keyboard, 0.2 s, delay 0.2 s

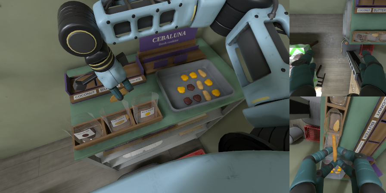R -70 349 251, 19 97 13, -55 -1 84, 6, tips 19 -18 131, 19 4 130, -19 5 131, -19 -7 131. L -394 196 81, 0 100 0, 94 0 34, 112, tips 19 66 131, 19 -66 131, -19 -66 131, -19 66 131. Base. Head -20 57. Camera 1416, 0 84 54, 100 0 0

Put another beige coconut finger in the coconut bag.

R> a4 f18 s4 e2 l1 x6
